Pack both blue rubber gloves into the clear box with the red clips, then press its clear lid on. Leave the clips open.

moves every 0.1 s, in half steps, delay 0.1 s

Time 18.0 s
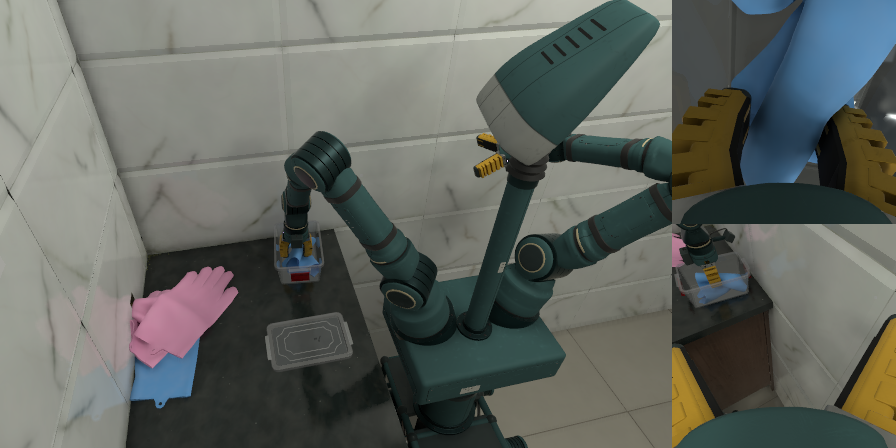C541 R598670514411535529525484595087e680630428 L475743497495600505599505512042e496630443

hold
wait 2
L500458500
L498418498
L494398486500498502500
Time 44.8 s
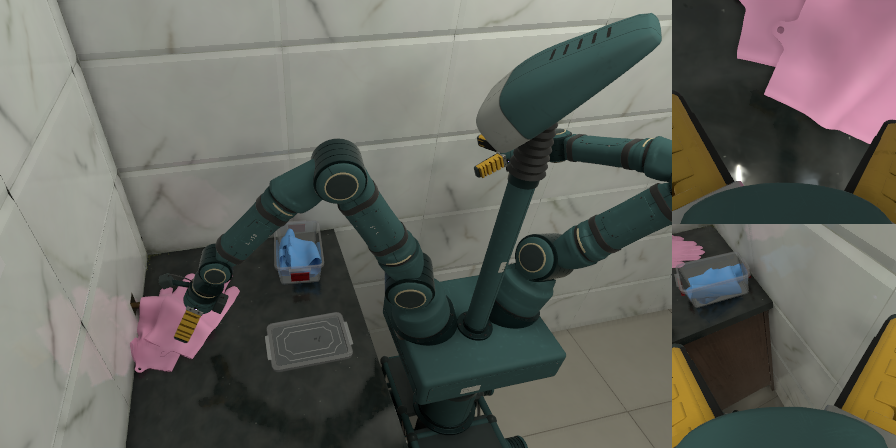C541 R598670514411534529525484595087e680630428 L418725419453588495512512599087e504625427

L463528499468542516460
L470522498472536515460
L470524499473532514460
L468526499469534514460
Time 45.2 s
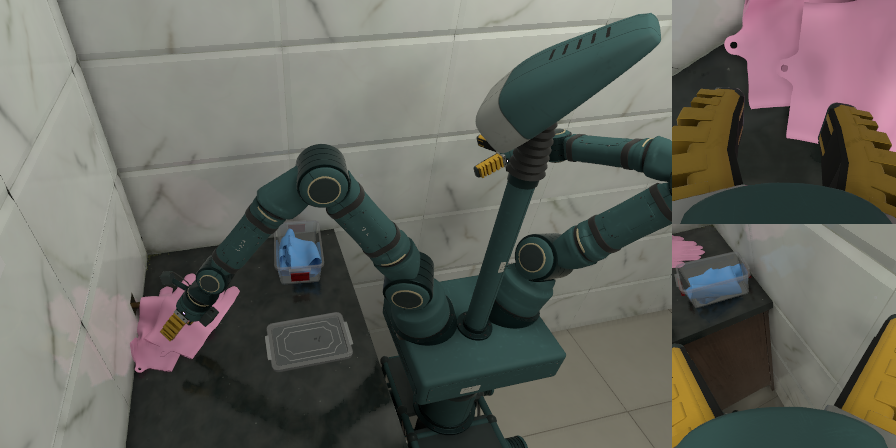C541 R598670514411535529525484595087e680630428 L410730419442581492537535586049e497629429

L464528500464536514460
L460528500460538514463
L459530499455538514500
L459532499454538515500
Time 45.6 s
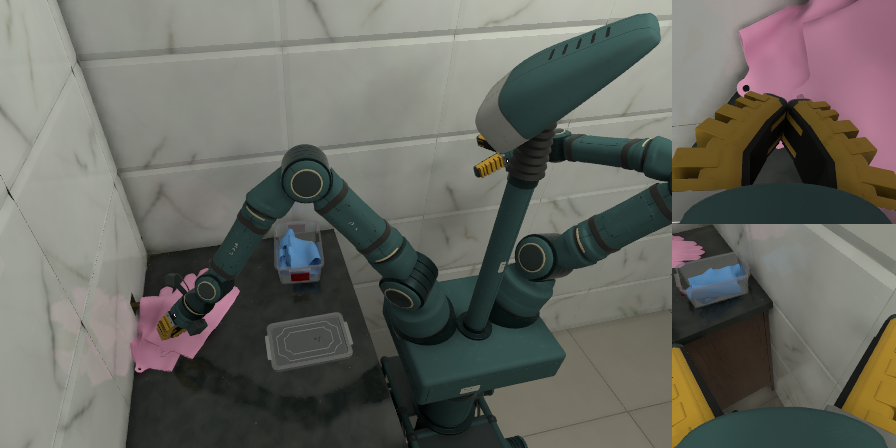C541 R598670514411535529525484595087e680630428 L403737419432573488553559561000e489635440

L459532499453536513500
L458532497453532513500
L458530497455530512500
L462522497469520509500
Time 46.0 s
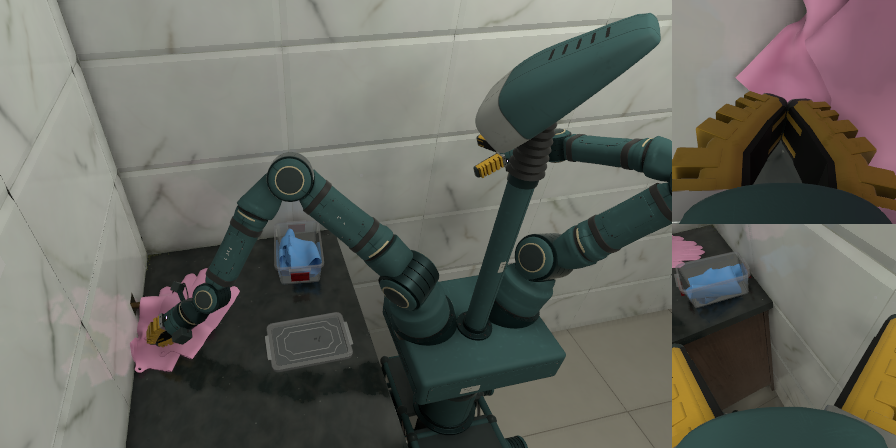C541 R598670514411535529525484595087e680630428 L394743418423561484557579524000e479648457

L465516493
L468512490
L470510490
L478500500
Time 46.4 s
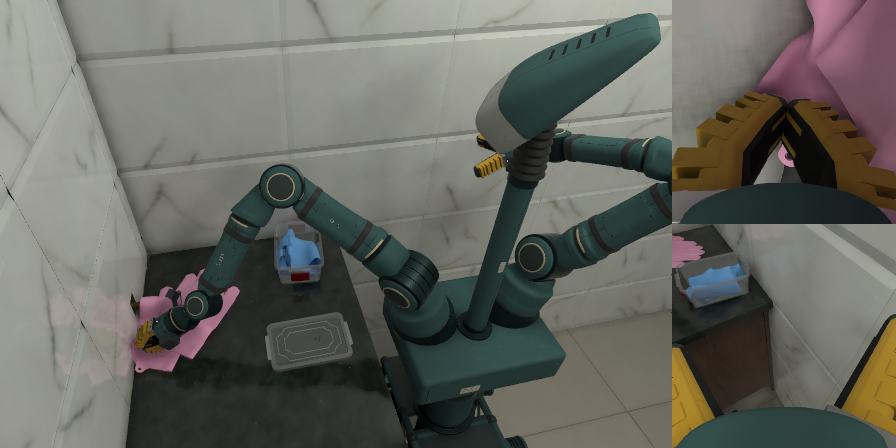C541 R598670514411534529525484595087e680630428 L387746417420557483556582512000e474658462

L488488508500500500500
L494478514
L492476515
L492476515
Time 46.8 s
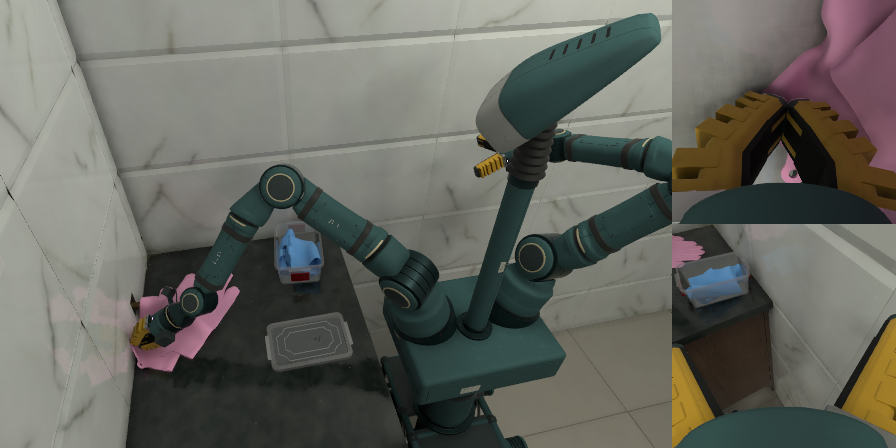C541 R598670514411534529525484595087e680630428 L385744419420557483556582512000e474658462

L494476514
L493476517
L492476515
L494476514
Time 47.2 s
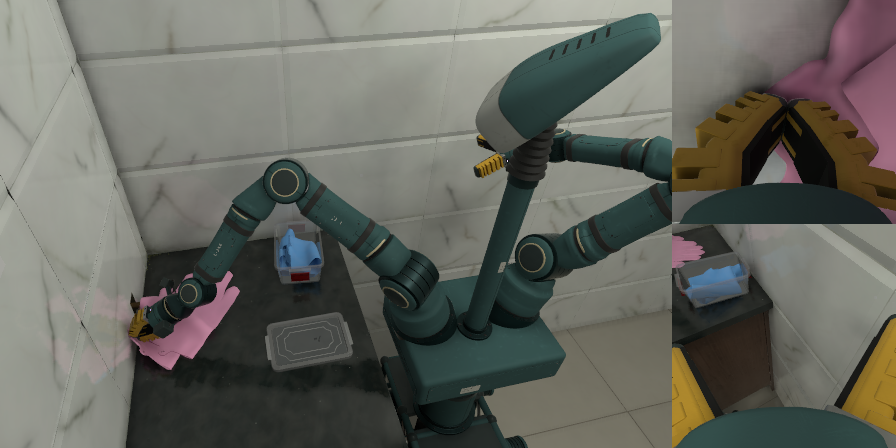C541 R598670514411535529525484595087e680630428 L384740422420557483556582512000e476655462

L494476514
L494484510
L496492505
hold
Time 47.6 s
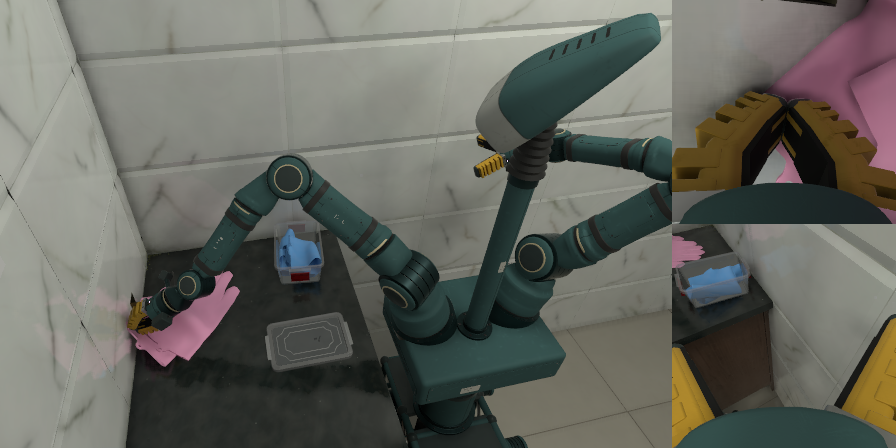C541 R598670514411534529525484595087e680630428 L384736424420557483556582512000e478652462

hold
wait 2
L516494505
L539490509500502500520
L559484510501502497500
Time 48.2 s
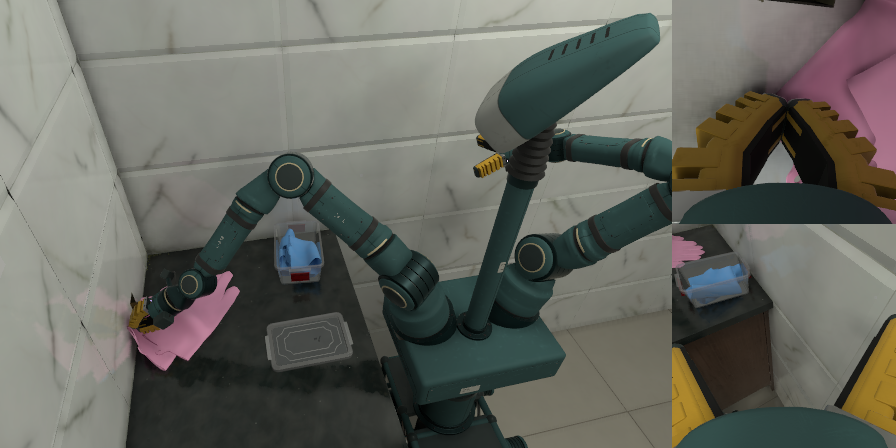C541 R598670514411535529525484595087e680630428 L386735425420557483556582512000e479651463

L570476505502502495540
L581466501502504490540
L587460498503504487540
L587460498503504487540
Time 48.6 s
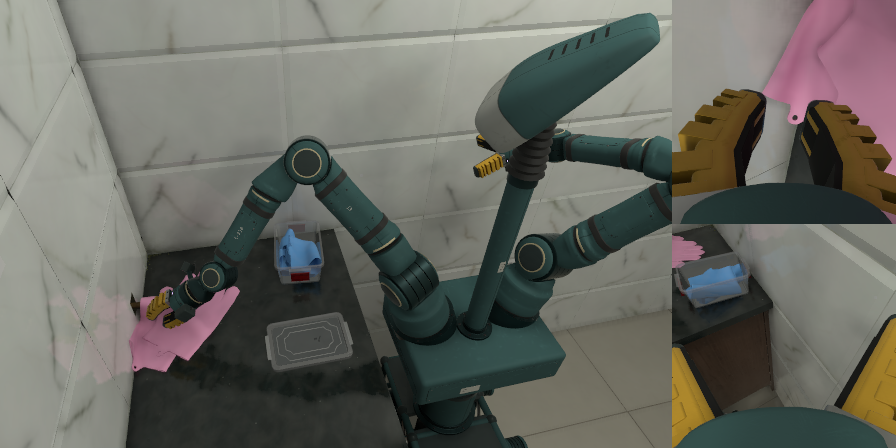C541 R598670514411535529525484595087e680630428 L401729426422561486560579511039e489641461

L581466497501504488540
L560478499502504490526
L529490499
L506500499
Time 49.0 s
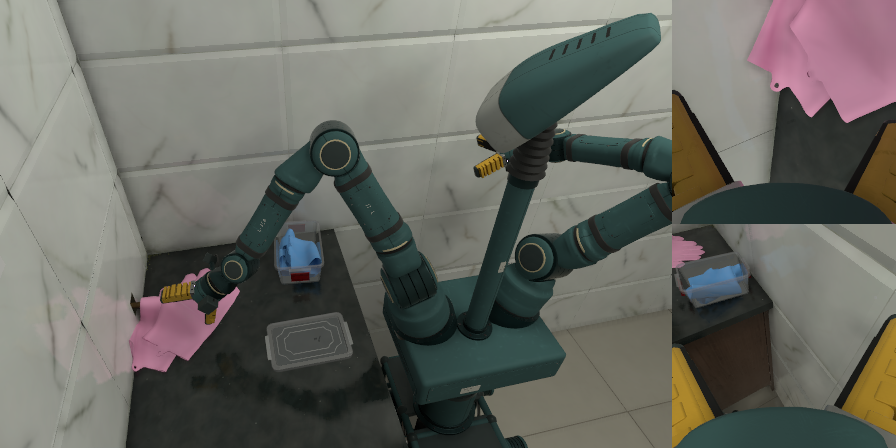C541 R598670514411534529525484595087e680630428 L415723425426567489566575510087e502627452

hold
L500500500500500500481
L486506521501504497500
L462520553499510494462
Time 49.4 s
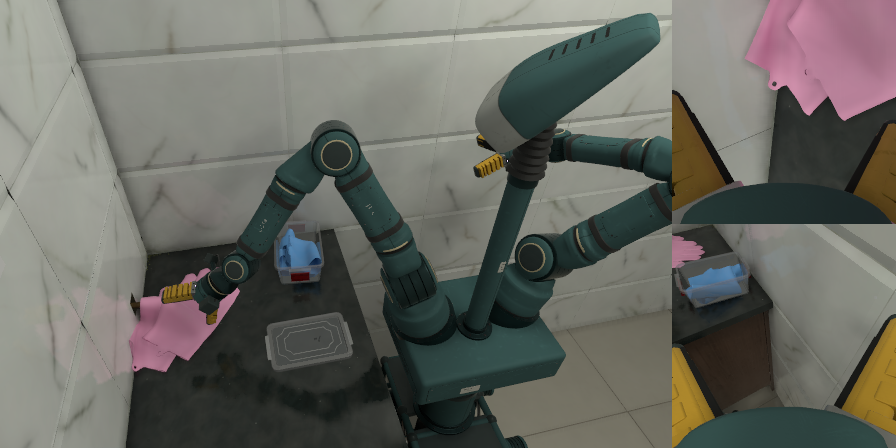C541 R598670514411534529525484595087e680630428 L415723425426567489566574510087e503627451

L444532578500514491500
L440534585500514491460
L444532583501514493460
L445530582501514493462
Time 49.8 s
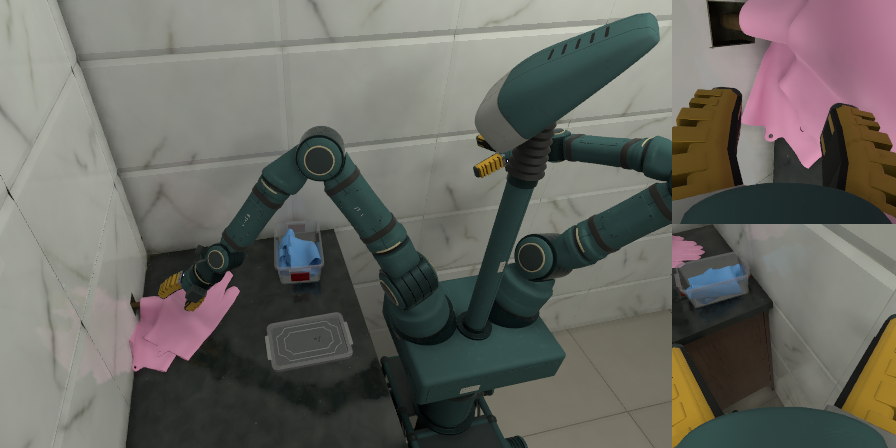C541 R598670514411535529525484595087e680630428 L404729441430571495571570504041e496632454

L442532584500516491500
L442532584500516491480
L446536575501514493500
L456540559502510495500
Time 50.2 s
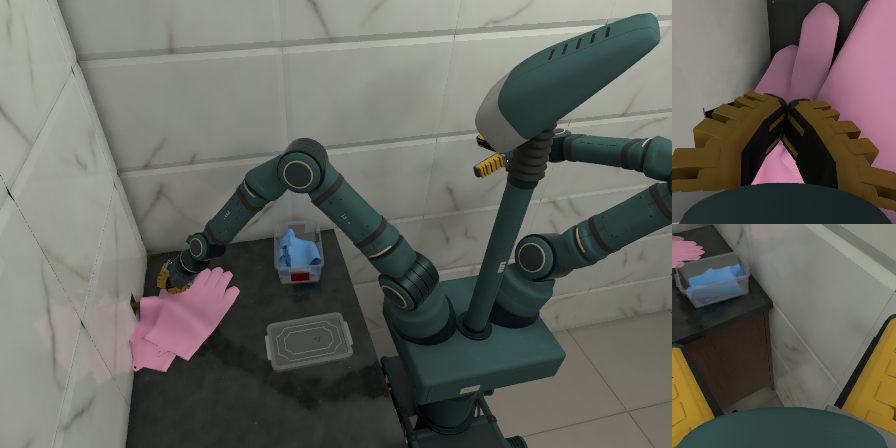C541 R598670514411535529525484595087e680630428 L391737460434575503575566495000e484642455

L467544541501508497500
L476546523501504497500
L484546513
L487546505
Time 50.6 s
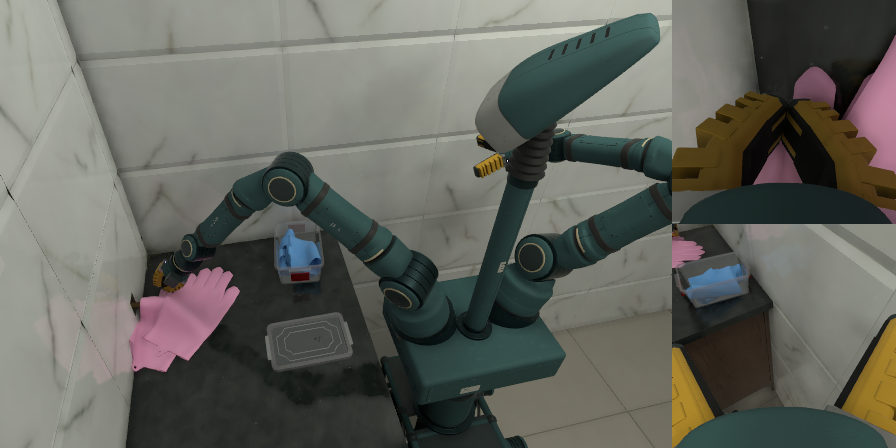C541 R598670514411535529525484595087e680630428 L385747466436577506577564493000e477651456

L488534508
L488518513
L488512520
L485512523
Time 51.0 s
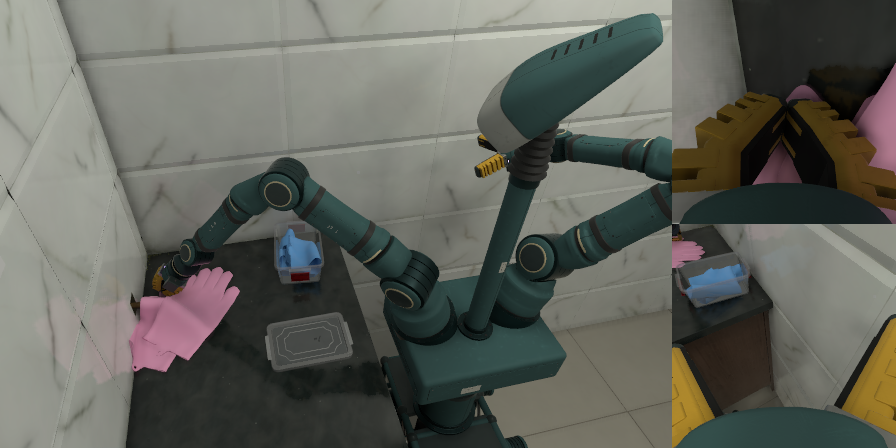C541 R599670514411534529525484595087e680630428 L384750467436577506576564493000e475654457

L486512525
L486512525
L490492521
L499458512
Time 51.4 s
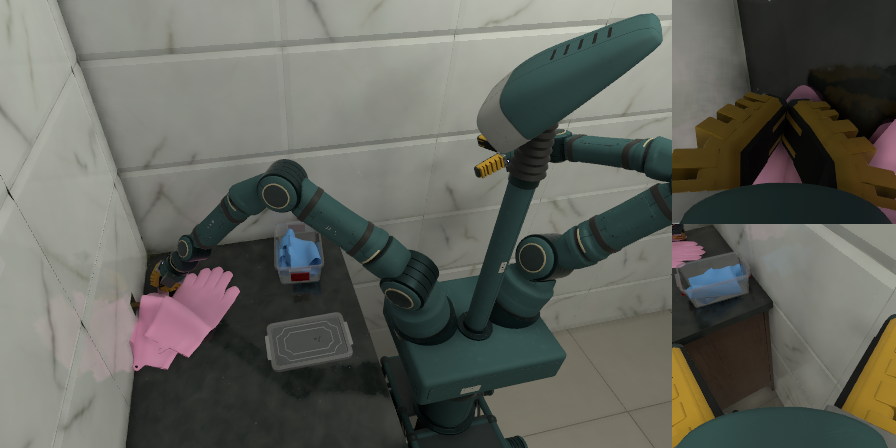C541 R599670514411534529525484595087e680630428 L381750470436577505577564493000e474656458

L511432490500498504500
L526424462502494508500
L534442435501488511500
L538466416500484513500
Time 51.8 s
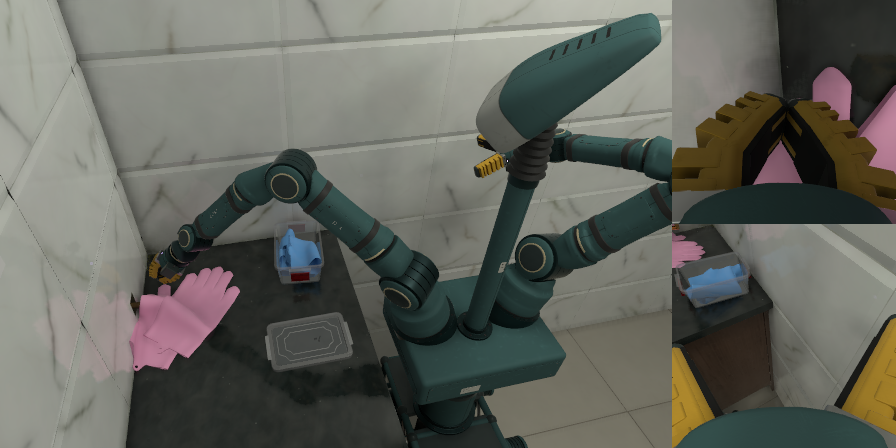C541 R599670514411534529525484595087e680630428 L385737467433574504574567496000e480648456

L540480403499482516500
L538484395499482516500
L528496396499482516500
L516514400498484514500
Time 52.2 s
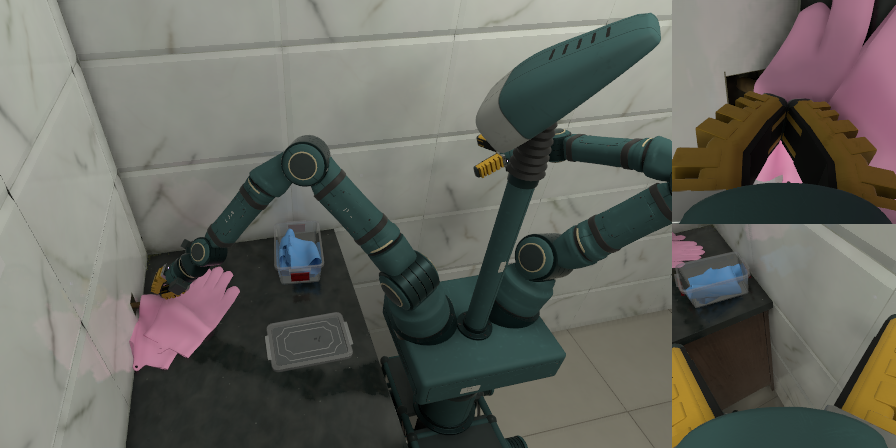C541 R599670514411534529525484595087e680630428 L393733444425566494566575505000e488642464

L507528409497486513500
L500536412498486510500
L493538420498488510500
L487538430497490508500
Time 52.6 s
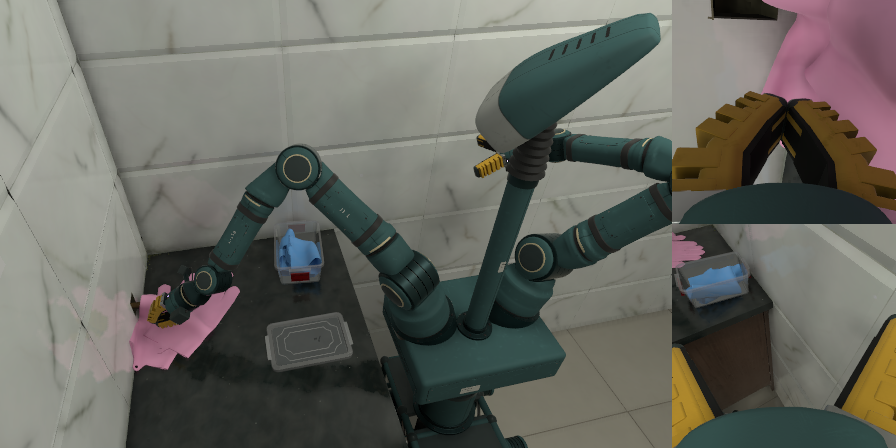C541 R598670514411534529525484595087e680630428 L393739426421560486559580510000e481650466

L481530449498492505500
L474520471
L468514485
L467512492
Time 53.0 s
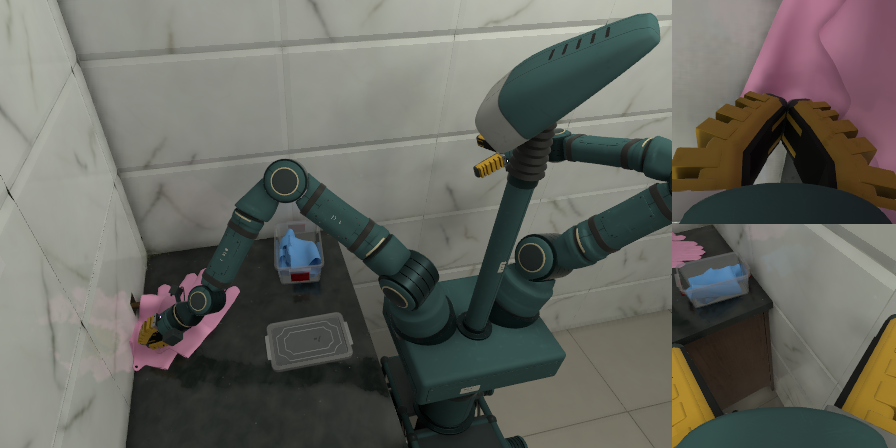C541 R598670514411534529525484595087e680630428 L388744418420558483556582512000e475658464

L473506500
L484498513
L491490522
L491488527
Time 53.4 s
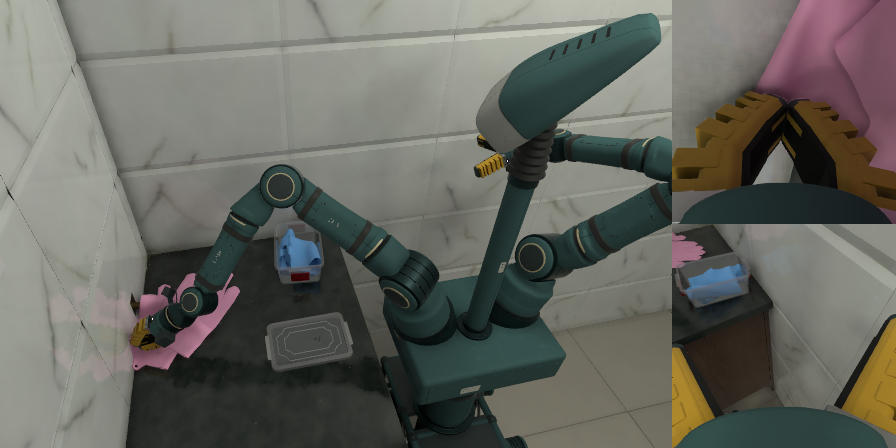C541 R599670514411534529525484595087e680630428 L385745419420558483556582512000e474659464

L490486525
L490486525
L490486525
L490488525
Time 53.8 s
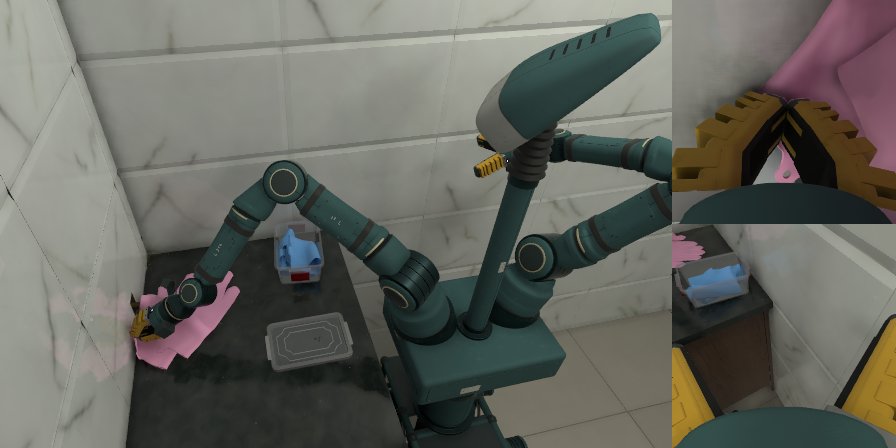C541 R598670514411534529525484595087e680630428 L384742424420558483556582512000e476658466

L490488525
L490486525
L493490517
L494494510
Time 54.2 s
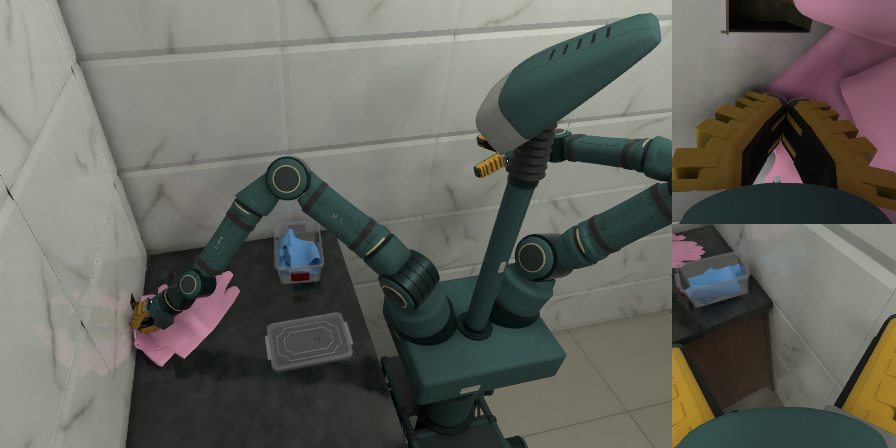C541 R598670514411534529525484595087e680630428 L383740428420558483556582512000e477657468

L496498505
hold
hold
hold
L499498503
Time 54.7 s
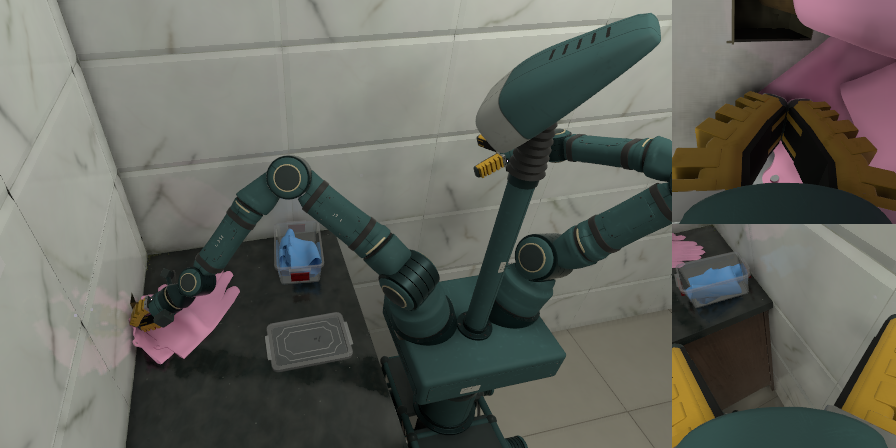C541 R598670514411534529525484595087e680630428 L383740429420558483556582512000e478657468

L512496505
L529494508500500500510
L542488508501500497507
L550480506504500494526
